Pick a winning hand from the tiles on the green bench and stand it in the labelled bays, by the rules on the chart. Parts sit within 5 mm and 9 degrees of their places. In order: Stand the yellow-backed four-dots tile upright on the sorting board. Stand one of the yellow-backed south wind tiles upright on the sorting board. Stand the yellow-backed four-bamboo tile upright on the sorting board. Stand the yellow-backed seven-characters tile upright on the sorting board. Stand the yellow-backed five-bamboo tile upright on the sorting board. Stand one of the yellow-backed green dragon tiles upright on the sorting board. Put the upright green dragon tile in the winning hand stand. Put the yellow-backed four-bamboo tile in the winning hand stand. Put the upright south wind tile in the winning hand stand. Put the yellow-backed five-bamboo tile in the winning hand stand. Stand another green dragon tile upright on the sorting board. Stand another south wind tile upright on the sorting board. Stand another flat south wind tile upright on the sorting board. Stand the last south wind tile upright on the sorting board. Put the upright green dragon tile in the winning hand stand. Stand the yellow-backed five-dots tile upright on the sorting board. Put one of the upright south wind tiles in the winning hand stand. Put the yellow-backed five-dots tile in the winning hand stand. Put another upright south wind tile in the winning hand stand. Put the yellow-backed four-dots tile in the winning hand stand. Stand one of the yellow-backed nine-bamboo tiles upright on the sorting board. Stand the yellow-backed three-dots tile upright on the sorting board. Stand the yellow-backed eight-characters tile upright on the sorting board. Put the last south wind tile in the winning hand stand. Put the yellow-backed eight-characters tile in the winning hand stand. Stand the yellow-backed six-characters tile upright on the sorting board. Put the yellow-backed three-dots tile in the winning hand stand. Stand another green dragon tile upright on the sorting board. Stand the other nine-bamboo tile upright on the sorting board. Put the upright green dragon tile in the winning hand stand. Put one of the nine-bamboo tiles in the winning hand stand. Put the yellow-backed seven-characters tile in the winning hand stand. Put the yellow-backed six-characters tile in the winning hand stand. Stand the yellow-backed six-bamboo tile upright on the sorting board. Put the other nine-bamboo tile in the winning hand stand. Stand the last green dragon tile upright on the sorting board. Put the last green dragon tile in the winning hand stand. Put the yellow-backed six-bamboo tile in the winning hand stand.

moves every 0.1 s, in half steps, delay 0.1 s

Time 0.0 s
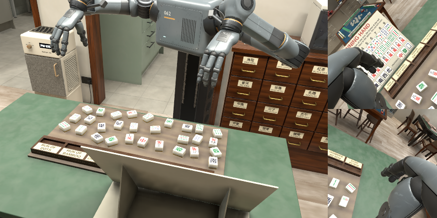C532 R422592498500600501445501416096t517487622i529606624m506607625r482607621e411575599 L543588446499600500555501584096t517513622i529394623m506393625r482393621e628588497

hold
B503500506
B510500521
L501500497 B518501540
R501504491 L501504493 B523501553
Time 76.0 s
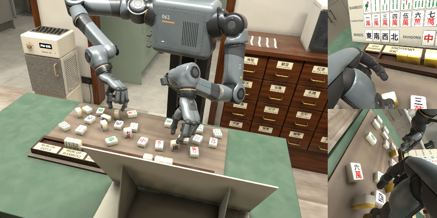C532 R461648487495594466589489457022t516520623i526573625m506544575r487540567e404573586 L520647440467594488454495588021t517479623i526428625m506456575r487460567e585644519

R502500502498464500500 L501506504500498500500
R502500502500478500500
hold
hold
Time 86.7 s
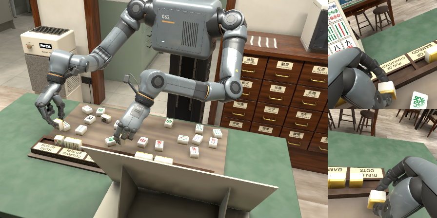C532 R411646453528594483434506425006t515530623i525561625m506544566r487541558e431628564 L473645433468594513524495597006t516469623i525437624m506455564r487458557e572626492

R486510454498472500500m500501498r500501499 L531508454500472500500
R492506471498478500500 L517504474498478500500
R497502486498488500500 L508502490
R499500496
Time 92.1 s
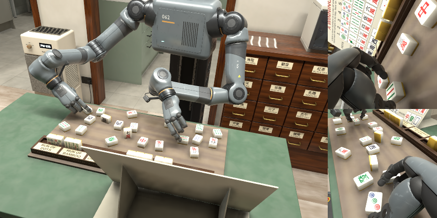C532 R426656495543582537553510416031t517513623i526579625m506544575r487540566e423625578 L524654453554582482508516598024t517482623i526426625m506456575r487460567e583640509

R500520500t501506499i500495499m500500499r500500499 L500518500t500498500i500502500
R502512500t500502500i499496500m500500501r500500501 L500510500t500494499i499506498m500500498r500500498
Rt500503500 L500504500t501490498i499510497m500500497r500500497
Rt500503500i500496500m500500501r500500501 Lt501488498i499512497
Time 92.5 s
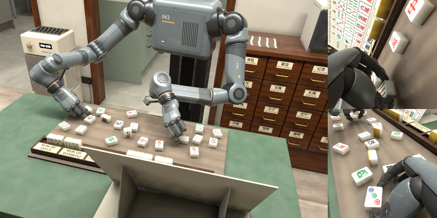C532 R426660495543582537553511416022t517519623i526572625m506544575r487540566e424626578 L524657453554582482508516598013t517475623i525434624m506456574r487460566e584641511

Rm500500499r500500499 Lt501489498m500500497r500500497
Rt501508499i500493498m500500497r500500497 Lt502488497i499511497m500500497r500500497
R500498500t501512498i499489497 Lm500500497r500500497
R500486502495504505500m500500497r500500497 L502486500501504504500m500500497r500500497
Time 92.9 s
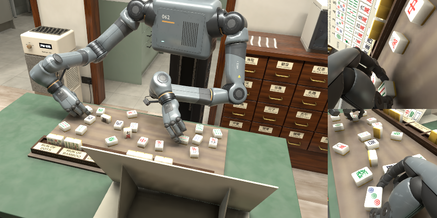C532 R426660495543582537553511416021t517520623i526571625m506544573r487540565e424626578 L524657453554582482508516598012t516473623i525435624m506456570r487460562e584641511

R500472502492508510500t501514498i499488498m500500497r500500497 L504472499503508512500
R501464504487514515500t502513498m500500497r500500497 L504464501507512521500m500500497r500499497
R501464506482518520500m500500497r500500497 L506466499510518527500
R504478507481520525500i499487497m500500497r500500497 L505478495510520528500m500500497r500499498
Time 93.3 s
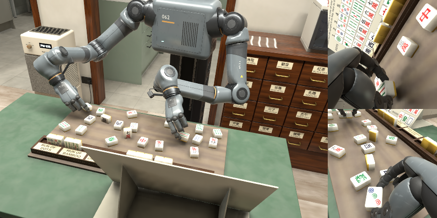C532 R425654495538589527545509411019t516521623i526571625m506544570r487540562e424626583 L524652453543589482514513598012t516473623i525434624m506456566r487459559e587641512

R503492505481520525500 L505490493510520528500
R501498504483520526500t503512498i499488497m500500497r500501497 L506498490512520528500
R503498503485520526500 L506500489514520528500m500499499r500499499
R503498505485520526500t503511498m500500497 L506500489516520527500
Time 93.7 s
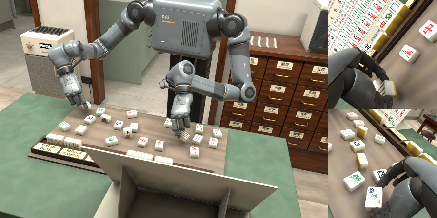C532 R425652496522597510529503404019t516521623i526571625m506544566r487541558e427628595 L524650451520597485527509596011t516473623i525434624m506456564r487459557e595642517

R503498505486520528500m500501498r500501499 L505500487516520527500
R505498503486520530500 L503500485518520525500
R505498503488520529500t502513498m500501499r500501499 L502500481518520525500
R503500503490520529500 L502500479520520524500
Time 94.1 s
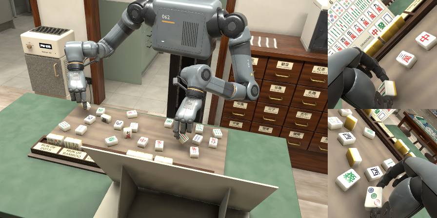C532 R425652496501600497514497401020t517521623i526571625m506545564r487542557e431630604 L524650448499600497541503591012t516473623i525434624m506455564r486458556e600642520

R502500502490520531500 L504500479522520524500
R502500502492520530500 L502502479521520522500e507492484
R502500502492520530500 L502502479521520522500
R502500502495520532500t502511498 L502502479523520522500
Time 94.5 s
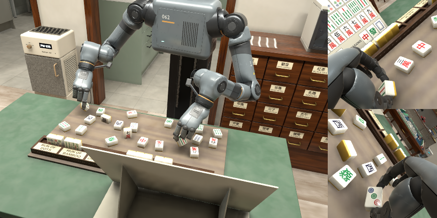C532 R425652497478597492499492400020t516521624i526571625m506545563r486543556e436633609 L524651444483597515555497584012t516473623i525434624m506455564r486458556e601641518

R504500501497520531500i499489497 L502502479525520519500
R502502500497520531500 L500504480525520519500
R502502500497520533500 L500504482525520519500
R504502499499520533500t503512498i499488497 L501502484526520517500
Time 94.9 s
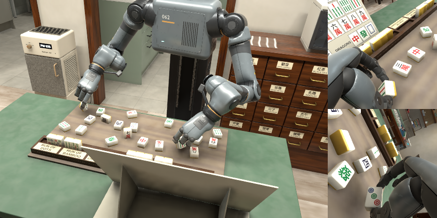C532 R425652497454589494486487402020t516521624i526571625m506545563r486543556e441636609 L524651440472589536568492573012t516473623i525434624m506455564r486458556e600639512

R504502499501520531500 L499502484526520515500
R502504498503520532500t503513497 L499504484528520514500
R502508498503520532500t502513497 L499506486529520512500
R503514497505520532500 L500508490529520512500
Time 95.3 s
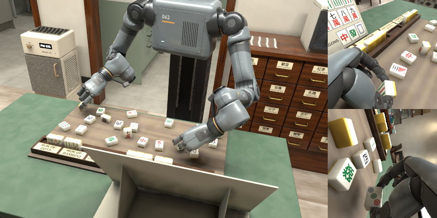C532 R425652497434575503475483405020t517521624i526571625m506545563r486543556e444640604 L524652438470575558580487559012t516473623i525434624m506455564r486458556e595635504

R503518497504520530500 L498510492527520511500
R503514497504516526500 L498508492522516507500
R502512498504512520500 L499506494518512506500t504489498
R500512500505508511500 L500508498511508504500
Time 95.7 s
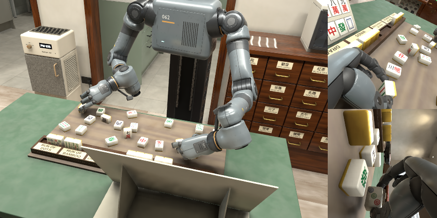C532 R425654497421559515467479408020t517521623i526571625m506545563r486543556e447642597 L523653437474560575588483544012t516473623i525434624m506455564r486458556e589629494

R500512502 L500510500
R500510500 L500510502
R500508500 L500510502
R500506500
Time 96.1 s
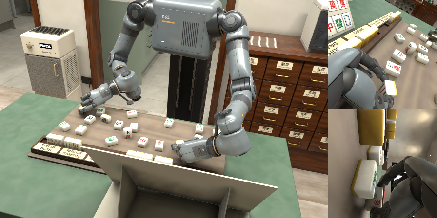C532 R425657497419556518465479409020t517521623i526571625m506545563r486543556e447643595 L523655437475557578589482541012t518473623i525434624m506455564r486458556e587627492

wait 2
Lt501488497
hold
Rt501506499i499494499 Lt501494499i500506499
Rt500499500i500499500 L500502498t501500500i500501500
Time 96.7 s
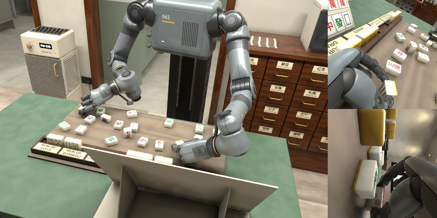C532 R425657497419556518465479409020t516521623i526571625m506545563r486543556e448643595 L523655437475558578589482541012t517473623i525434624m506455564r486458556e587627492

Ri500501500 Lt500501500i500499500
Rt500499500i500502500 Lt500502500i500499500
Rt500498500i500502500 L500500500t500502500i500498500
R500498500t500497500i500503500 Lt500503500i500497500
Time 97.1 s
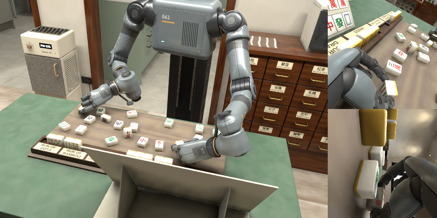C532 R425657497420557518465479409023t516519623i526572625m506545563r486543556e448643595 L523656437475558578589482541015t518475624i525433625m506455564r486458556e587627492

R500488500t501495500i501505500m500499504r500499504 L498492500498502498500t500507500i501492500m500501504r500501504
R500474500499504496500m500500506r500499505 L498480502491506498500i501494500m500502507r500502506
R514464491496508493500m500500506r500500506 L504472499485510497500t499505500m500502507r500502507
R540460475496512491500m500500506r500499506 L511470495476516495500i500498500m500500506r500501506
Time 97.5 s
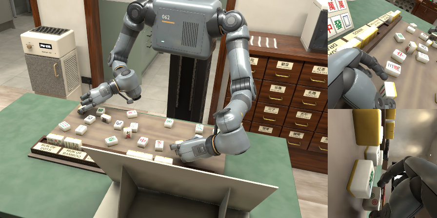C532 R425655497421558519464480409029t516515623i526577625m506544567r487542559e448643594 L523654437477560577590483540024t518481624i526426625m506456567r487459560e587627492

R563468462497518488500m500499505r500499505 L524476487472520496500m500499505r500500504
R578486452497520484500m500499504e553512407 L535490480471520496500
R581502450495520485500 L539504481471520496500m500500502r500500501
R578508452493518487500r500500501 L535512484471520498500r500500501
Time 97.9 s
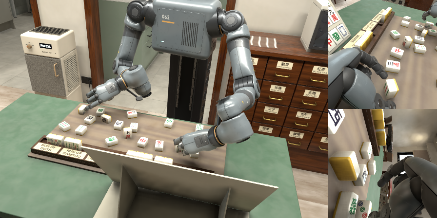C532 R438649489429566526451481415030t517514623i526578625m506544574r487541566e457646578 L528650434489575565594487531027t517483624i526424625m506456574r487460566e590624490

R563508462494514489500m500500501 L526514488473518500500
R542506475496510493500 L515510495477516499500
R520504488 L508506498485510499500
R505502497500502498500 L502502500494504499500
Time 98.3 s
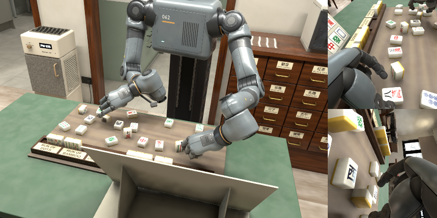C532 R452651481437572531440482422030t517514623i526578625m506543575r487541566e468645565 L535653431498587549598491520027t517483624i526424625m506456575r487460567e593623490

L500500500498502500500
hold
hold
R502514498t500506500i499494500 L500512502t500494500i499505500
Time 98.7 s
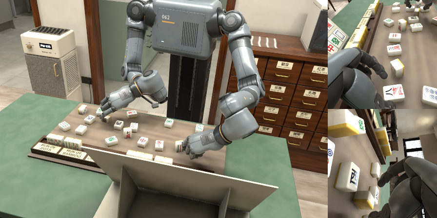C532 R453651481438572531440482422030t517514623i526578625m506544575r487541567e469645564 L535653430499588547598492518027t517483624i526424625m506456575r487460567e594623490

R502526498498500498500t500511500i499489500 L500524502t500489500i499511500
R500526498t500512500i499488500 L500526502t500495500i499506500
R500520500t500510500i499488500 L500518500500500502500t501495499i500504499m500500499r500500499
R500510500t500509500i499494500 L500510500t501491498i500508498m500500497r500500497
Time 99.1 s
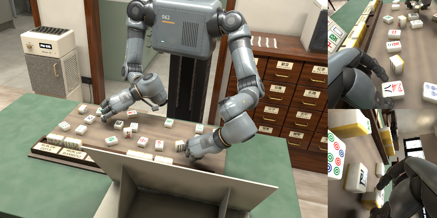C532 R453655480439573531439482423016t517523623i525569625m506544575r487541567e469646566 L535657430499588547598492518015t517476624i525432625m506456575r487460567e593624491

R500502500t500502500i499495500 Lt501486497i499512497
R500500500t501498500i500498499 Lm500500497r500500497
Rt501502499i500493498m500500499r500500499 Li499511497m500500497r500500497
Rt501509498i499490497m500500497r500500497 L500502500m500500497r500500497
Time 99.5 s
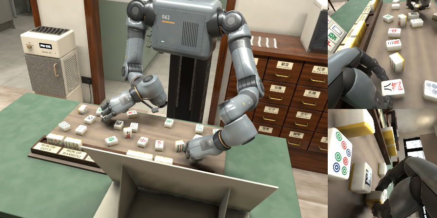C532 R453656480439573531439482423009t516527624i525562625m506544575r487541567e469646566 L535658430498588547598492518011t516473623i525434624m506456572r487460564e593625491

Rt501513497i499488496 L500500500m500500497r500500497
Rm500500497r500500497 L500486500494496499500m500500497r500500497
Rt502513497i499488496m500500497r500500497 L500470502488492501500
Rm500500497 L499450506480490500500t503489498m500500497r500499498
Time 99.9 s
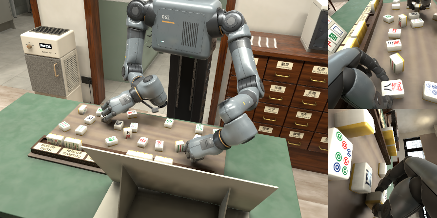C532 R453657480439573531439482423007t515528623i525560624m506544572r487541563e469646566 L535657430498589545598493519011t516473623i525434624m506456568r487460560e594625492

R500498502m500500497r500500497 L496436511471486500500
R500488502497500495500m500500497 L491444514469484499500
R498474500493498487500m500500497r500500497 L487460515471482498500t503489497m500499498r500499499
R499460496487496478500 L483478516471482496500
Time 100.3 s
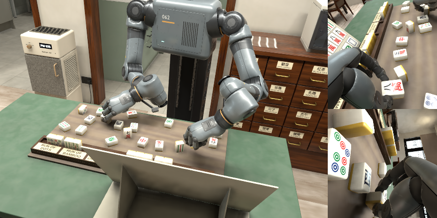C532 R453655480440574530439482423006t515529623i525560625m506544568r487541560e470646566 L534646432495596527595497530011t516473623i525434624m506456565r487459558e600628498

R500450490484494473500t503513497m500500497r500501498 L481494518469484497500
R502454481483494469500 L478498521470484494500
R505466474483494467500e511494483 L473498524470484494500
R507482466485494467500m500501499r500501499 L469500527470484492500
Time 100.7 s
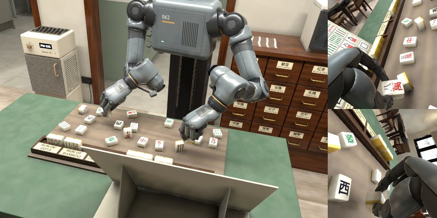C532 R454647477455587519439486422006t515529623i525560625m506544565r487541558e472646565 L530643435496600503590502543012t517473623i525434624m506455564r487458557e604633505

R509496457485494467500e502494481 L465500528470484492500
R512500450483494467500e481490478 L463500528470484492500
R512500444483494469500e466486475 L462500531471484490500
R517500435485494467500e465482469 L462500531471484488500
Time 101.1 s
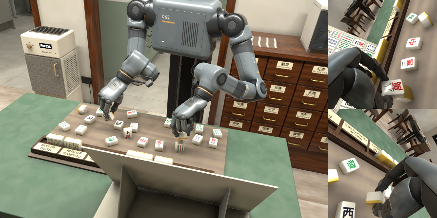C532 R457645468479598506440492421007t515529623i525560625m506545564r486542557e471644561 L523643440503598480584509553012t517473623i525434624m506455564r487458557e604637512

R517500429485494467500e464480467 L462502531471484488500
R517502427485494467500e462478467 L461502529471484488500
R519502428486494464500e461476470 L461502529472484486500
R518502431486494464500t504512497e461476472 L465500526472484484500
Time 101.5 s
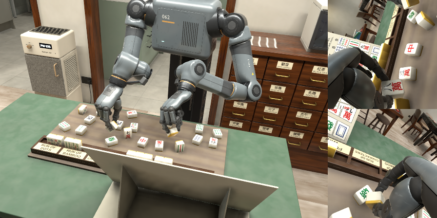C532 R461645452504600495442498418007t515529623i525560625m506545564r486542557e463640553 L515643446515590460578514561012t517473623i525434624m506455564r487458557e599640515

R516502431484494465500e462476476 L466500524472482484500
R513504438486494464500e463476481 L470502521474482483500
R510504445486494466500e466476485 L474504520474484483500
R508506453486494466500e474482491 L477510517475484481500
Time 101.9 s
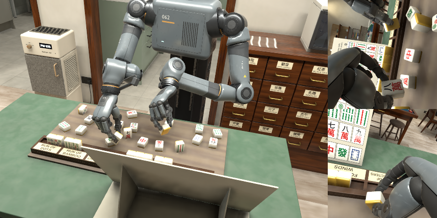C532 R466646437531594487447506416007t516529623i525560625m506545564r486542557e455634547 L508642451532577445572518567012t517473623i525434624m506455564r487458557e591641513

R508510461488494464500e476488495 L479518515475484481500
R503514469488494464500e485494499 L482532510475484481500
R501518475488494466500e498500502 L485544507477484480500
R499516484491496469500 L489536506482486481500
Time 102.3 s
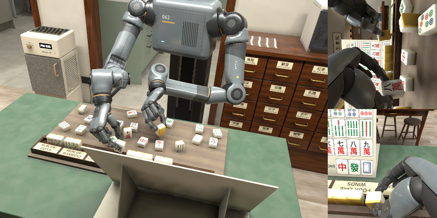C532 R469647428556581482453512412007t516529623i525560625m506545564r486542557e451631545 L504646454549560437566522572012t517473623i525434624m506455564r487458557e582642512

R500512492493496477500 L493522506486490485500
R500506498495498487500 L497510503492496492500
hold
hold
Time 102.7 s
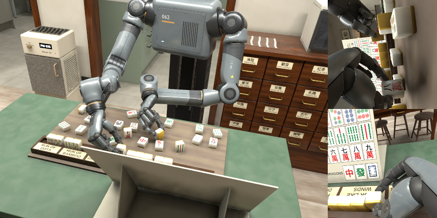C532 R470649425570569479459515410007t516529623i525560625m506545564r486542557e451631546 L502651455560547435563523575012t517473623i525434624m506455564r487458557e577641512

hold
R509506496502504498500e500500500 L500508502498500500500
R517510494502506498500e500502500 L501514504
R512512497e497500503 L503512503498500500500
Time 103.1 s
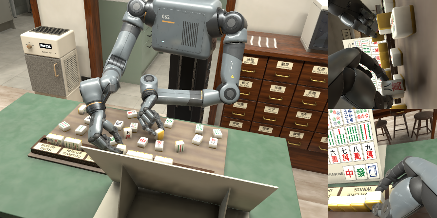C532 R471650425570568479458516411007t516529623i525560625m506545564r486542557e451631546 L502652455560546435563523574012t517473623i525434624m506455564r487458557e577641512

R502514500500502500500e491498504 L502506502
R500516500e493500504 L500504502
R498516500 L500504500
hold
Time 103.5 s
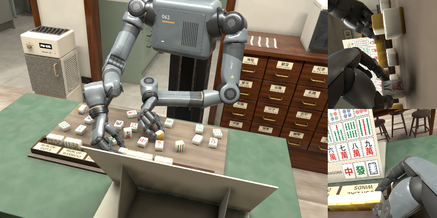C532 R472653424570568478456516412007t516529623i525560625m506545564r486542557e450631546 L503654455560546434563524574012t517473623i525434624m506455564r487458557e578642512

hold
R500504500t502510497i499491497 L500502500t502492498i499509497r500499499
Rt501503499i500497499 L500504500t501497499i500503499r500500499
Rt500499500i500501500 Lt500501500i500499500r500501500
Rt500499500i500501500 L500500500t500501500i500499500r500501501
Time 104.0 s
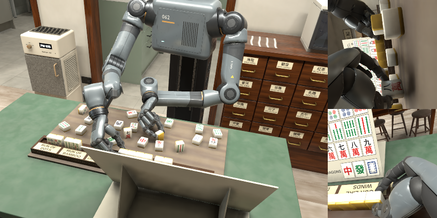C532 R472653424570568477456516412008t517528623i525560625m506545564r486542557e450631547 L503654455560546434563524574012t516473623i525434624m506455564r486457556e578642512

R500502500t500498500i500502500 Lt500502500i500498500
R500498500t500498500i500502500 L500498500500500502500t500503500i500498500
R502486500500500502500t500494500i501507500m500500502r500499502 L502486500505504505500t501504500i501497500
R502474502502498508500t500490500i501512500m500499506r500499505 L502474500510506508500t501504500m500500502r500500501
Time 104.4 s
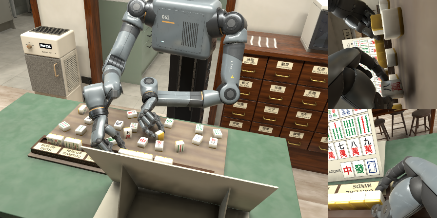C532 R472654424570568478456516412011t516526623i525563625m506545564r486542557e450631547 L503654455560546435562524574016t516475623i526431624m506455564r487458557e578642512

R503468505503494516500i501511500m500500506r500499505 L504468499516512515500i500498500m500501505r500501505
R502472510507490521500t500495500m500500506r500499506 L505468497521516520500m500502507r500502506
R505480513507488525500m500500505r500499505 L505478497525518519500t500501501i500499501m500501507r500501506
R504490520506488529500m500500504r500499504 L504490499525520519500m500500506r500500504
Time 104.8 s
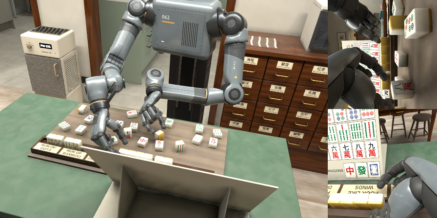C532 R472648426563575482458514410026t516517623i526575625m506544570r487541562e448629545 L503648455549560436566523571020t517479623i526429624m506456568r487460562e583642513

R506492527505488532500m500500503 L504496499525520519500i500499500r500500503
R505494534505486532500r500500501 L505496497524522517500
R509496541504486530500 L505496497524522515500m500500501
R508498545504488530500 L505498497525524513500r500500501
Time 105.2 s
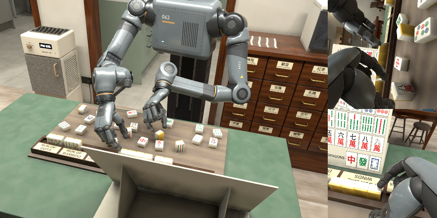C532 R472647432545589491464509407027t516516623i526575625m506544574r487540566e445627545 L503647455529577443574519564021t516480624i526428625m506456574r487460566e590642515

R509496551505486532500 L505500495525526511500
R509496559503486532500 L503498495524526509500
R510498565502488530500 L503498495524526509500
R511498569502486530500 L503498495522528507500
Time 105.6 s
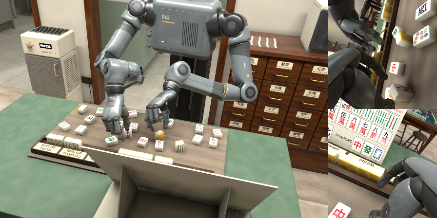C532 R473646443523597496472503404027t516517623i526575625m506544575r487540566e441628550 L504648454513588455584515552021t516480624i526427625m506456575r487460567e597641515

R512498573501486533500 L503498497522528506500
R512498573499486533500 L503498495521530504500
R512500573501486531500e475496534 L503498495521532504500
R512500573501488531500e474494532 L501500496521532502500
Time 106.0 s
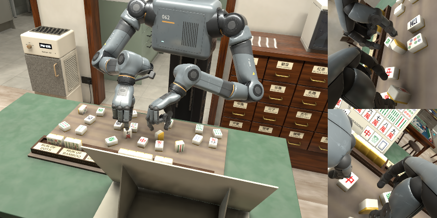C532 R475646459499600497482496402027t516517623i526575625m506544575r487540566e436630558 L504648454500595469593511535021t516480624i526427625m506456575r487460567e601637510

R511500571499488531500 L501500496518532500500
R511500569497486531500 L501500496516532499500
R510500565497486531500 L500500498516534499500
R509500559497488531500 L500500498516534497500
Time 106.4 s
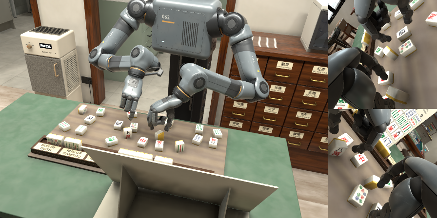C532 R476645475476597493493491401027t516516623i526575625m506544575r487540566e431629566 L504648453494598483599508512021t516480624i526427625m506456575r487460567e603632504

R509502551494488530500 L499500496514534497500
R510504545494488530500 L499500496512534497500
R509508539494486530500 L500500498509536496500
R507514533492486530500 L500500498507536496500
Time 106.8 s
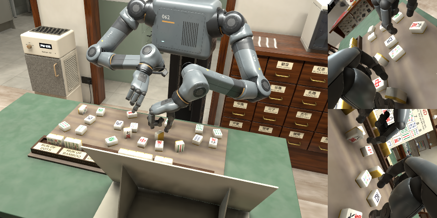C532 R478645487455588485505486401027t516517623i526575625m506544575r487540566e428628570 L504648453494600495599506486021t516480624i526427625m506456575r487460567e601627496

R506526527494488528500e489490506 L500500498507536496500
R505534521494492522500e491494506 L498500498505536497500
R503530514495494515500 L498500498503530497500
R502520508496496509500 L500500500502524498500
